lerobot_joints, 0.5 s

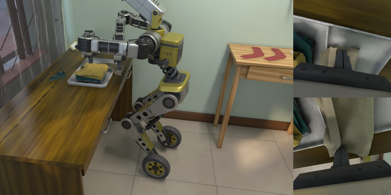R joints 100 -1 -101 113 95 -74 100, 254 74 764, -1 2 -100, 21 -98 -2, 0. L joints 95 27 -101 93 94 -84 78, 454 93 768, -2 3 -100, 21 -98 -4, 1. Torso joints 241. Base. Camera -402 1469 1484, 27 -82 -51, -94 -34 5
{"right_j1.pos": 100.0, "right_j2.pos": -1.1, "right_j3.pos": -101.4, "right_j4.pos": 112.8, "right_j5.pos": 94.9, "right_j6.pos": -74.2, "right_j7.pos": 100.1, "right_grip.pos": 0, "left_j1.pos": 95.5, "left_j2.pos": 26.6, "left_j3.pos": -100.7, "left_j4.pos": 93.5, "left_j5.pos": 94.5, "left_j6.pos": -83.7, "left_j7.pos": 78.2, "left_grip.pos": 0, "t1.pos": 241.1, "forward.pos": 0.0, "left.pos": 0.0, "turn_left.pos": 0.0}

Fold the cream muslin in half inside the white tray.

{"right_j1.pos": 99.9, "right_j2.pos": -0.3, "right_j3.pos": -101.7, "right_j4.pos": 113.5, "right_j5.pos": 94.5, "right_j6.pos": -74.0, "right_j7.pos": 100.0, "right_grip.pos": 4, "left_j1.pos": 95.2, "left_j2.pos": 25.8, "left_j3.pos": -100.6, "left_j4.pos": 92.6, "left_j5.pos": 94.4, "left_j6.pos": -83.7, "left_j7.pos": 78.2, "left_grip.pos": 5, "t1.pos": 240.6, "forward.pos": -0.1, "left.pos": 0.0, "turn_left.pos": 0.0}
